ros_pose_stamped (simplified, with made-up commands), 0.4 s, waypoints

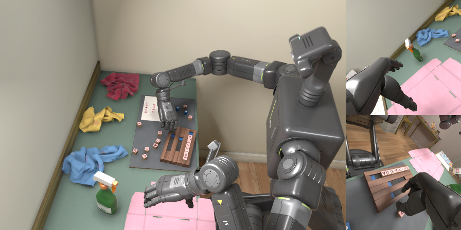R 467 -109 71, -2 1 -100, -58 81 1, 15, tips 15 26 124, 15 69 125, 7 43 74, -10 40 66, -21 39 59. L 377 350 275, 0 0 -100, -100 0 0, 96, tips 15 12 123, 21 -106 124, 4 -106 125, -13 -107 122, -28 -104 102. Base. Camera 337 762 1014, 10 -71 -70, -97 -22 8
right_pose: {position: {x: 0.4672, y: -0.1085, z: 0.0714}, orientation: {x: 0.307, y: -0.952, z: -0.006, w: 0.007}}
right_gripper: {position: 0.0154}
right_thumb: {thumb_x: 0.0152, thumb_y: 0.0256, thumb_z: 0.1245}
right_index: {index_x: 0.0151, index_y: 0.0687, index_z: 0.1250}
right_middle: {middle_x: 0.0066, middle_y: 0.0431, middle_z: 0.0742}
right_ring: {ring_x: -0.0097, ring_y: 0.0399, ring_z: 0.0659}
right_little: {little_x: -0.0212, little_y: 0.0393, little_z: 0.0595}
left_pose: {position: {x: 0.3773, y: 0.3496, z: 0.2754}, orientation: {x: 0.707, y: -0.707, z: 0.000, w: 0.002}}
left_gripper: {position: 0.0960}
left_thumb: {thumb_x: 0.0150, thumb_y: 0.0120, thumb_z: 0.1231}
left_index: {index_x: 0.0211, index_y: -0.1057, index_z: 0.1242}
left_middle: {middle_x: 0.0040, middle_y: -0.1062, middle_z: 0.1253}
left_ring: {ring_x: -0.0126, ring_y: -0.1069, ring_z: 0.1215}
left_little: {little_x: -0.0282, little_y: -0.1044, little_z: 0.1022}
base: {forward: 0.0000, left: 0.0000, turn_left: 0.000}

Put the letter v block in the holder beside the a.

right_pose: {position: {x: 0.5115, y: -0.1067, z: 0.0558}, orientation: {x: 0.097, y: -0.995, z: -0.002, w: 0.003}}
right_gripper: {position: 0.0155}
right_thumb: {thumb_x: 0.0149, thumb_y: 0.0251, thumb_z: 0.1243}
right_index: {index_x: 0.0149, index_y: 0.0684, index_z: 0.1249}
right_middle: {middle_x: 0.0065, middle_y: 0.0431, middle_z: 0.0743}
right_ring: {ring_x: -0.0097, ring_y: 0.0400, ring_z: 0.0657}
right_little: {little_x: -0.0208, little_y: 0.0396, little_z: 0.0586}
left_pose: {position: {x: 0.3772, y: 0.3497, z: 0.2755}, orientation: {x: 0.707, y: -0.707, z: 0.000, w: 0.001}}
base: {forward: -0.0001, left: -0.0003, turn_left: 0.000}
